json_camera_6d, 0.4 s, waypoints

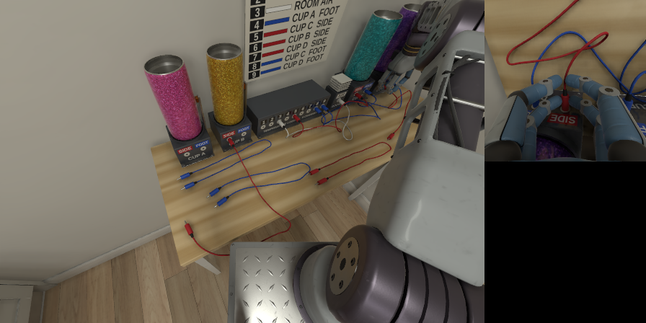R 613 -308 761, 16 50 85, -89 45 -10, 4, tips 18 -12 145, 18 8 145, -18 13 146, -18 -13 146. Base. Head 0 55. Camera 493, 0 -58 -82
{"arm": {"position": [0.613, -0.308, 0.761], "rotation": [0.436, 0.734, -0.520, -0.885, 0.453, -0.102], "gripper": 0.004, "thumb": [0.018, -0.012, 0.145], "index": [0.018, 0.008, 0.145], "middle": [-0.018, 0.013, 0.146], "ring": [-0.018, -0.013, 0.146]}, "base": [0.000, 0.000, 0.000], "head": [0.000, 0.957]}

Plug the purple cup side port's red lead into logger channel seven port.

{"arm": {"position": [0.603, -0.303, 0.733], "rotation": [0.152, 0.833, -0.533, -0.976, 0.210, 0.049], "gripper": 0.022, "thumb": [0.018, -0.019, 0.146], "index": [0.018, 0.018, 0.146], "middle": [-0.018, 0.019, 0.146], "ring": [-0.018, -0.020, 0.146]}, "base": [0.000, 0.000, 0.001], "head": [0.000, 0.956]}
